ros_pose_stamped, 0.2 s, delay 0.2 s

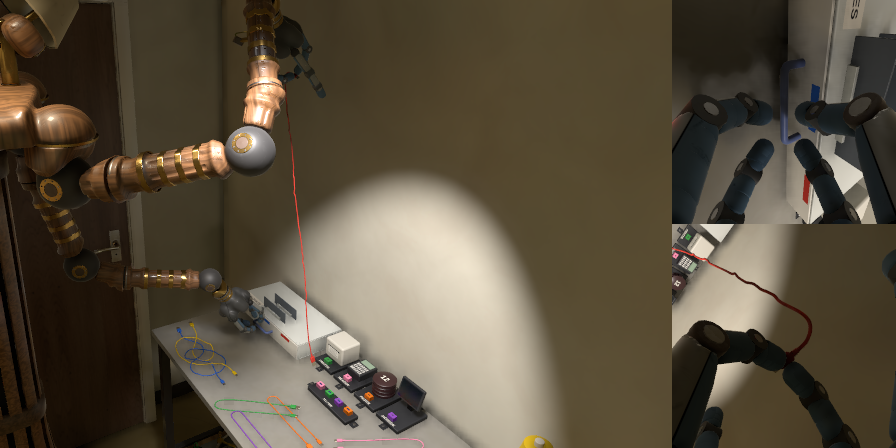R 695 -260 1036, 57 25 -78, 82 -6 57, 4, tips 0 -11 163, 116 0 177, 0 12 163, -116 0 177. L 741 40 71, 62 0 -79, 55 71 43, 36, tips 0 28 179, 28 0 179, 0 -28 179, -28 0 179. Base. Camera -198 -1619 1277, 57 72 -38, 80 -60 6
right_pose: {position: {x: 0.6945, y: -0.2595, z: 1.0356}, orientation: {x: 0.662, y: 0.674, z: 0.305, w: 0.122}}
right_gripper: {position: 0.0041}
right_thumb: {thumb_x: 0.0000, thumb_y: -0.0113, thumb_z: 0.1633}
right_index: {index_x: 0.1156, index_y: 0.0000, index_z: 0.1769}
right_middle: {middle_x: 0.0000, middle_y: 0.0123, middle_z: 0.1635}
right_ring: {ring_x: -0.1156, ring_y: 0.0001, ring_z: 0.1769}
left_pose: {position: {x: 0.7412, y: 0.0402, z: 0.0709}, orientation: {x: 0.359, y: 0.875, z: 0.125, w: 0.300}}
left_gripper: {position: 0.0363}
left_thumb: {thumb_x: 0.0000, thumb_y: 0.0279, thumb_z: 0.1790}
left_index: {index_x: 0.0277, index_y: 0.0001, index_z: 0.1789}
left_middle: {middle_x: 0.0000, middle_y: -0.0280, middle_z: 0.1789}
left_ring: {ring_x: -0.0280, ring_y: 0.0001, ring_z: 0.1789}
base: {forward: 0.0000, left: 0.0000, turn_left: 0.000}

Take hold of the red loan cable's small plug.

right_pose: {position: {x: 0.6971, y: -0.2607, z: 1.0399}, orientation: {x: 0.661, y: 0.672, z: 0.310, w: 0.124}}
right_gripper: {position: 0.0000}
right_thumb: {thumb_x: 0.0000, thumb_y: -0.0034, thumb_z: 0.1573}
right_index: {index_x: 0.1153, index_y: 0.0000, index_z: 0.1770}
right_middle: {middle_x: 0.0000, middle_y: -0.0004, middle_z: 0.1542}
right_ring: {ring_x: -0.1155, ring_y: 0.0001, ring_z: 0.1769}
left_pose: {position: {x: 0.7414, y: 0.0406, z: 0.0708}, orientation: {x: 0.359, y: 0.875, z: 0.125, w: 0.300}}
left_gripper: {position: 0.0364}
left_thumb: {thumb_x: 0.0000, thumb_y: 0.0277, thumb_z: 0.1795}
left_index: {index_x: 0.0276, index_y: 0.0001, index_z: 0.1793}
left_middle: {middle_x: 0.0000, middle_y: -0.0276, middle_z: 0.1793}
left_ring: {ring_x: -0.0277, ring_y: 0.0001, ring_z: 0.1792}
